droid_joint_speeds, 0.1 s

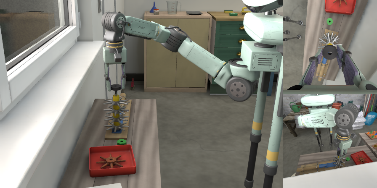R joints 27 118 -79 76 -64 106 -53, 742 154 213, 0 0 -100, 95 32 0, 41. Torso joints 514. Base. Camera 521 1411 644, 9 -93 -35, -100 -9 0

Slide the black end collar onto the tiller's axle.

[0.06, 0.09, -0.15, 0.08, 0.13, -0.16, -0.03, 0.71, -0.003, 0.000, 0.000, 0.00]
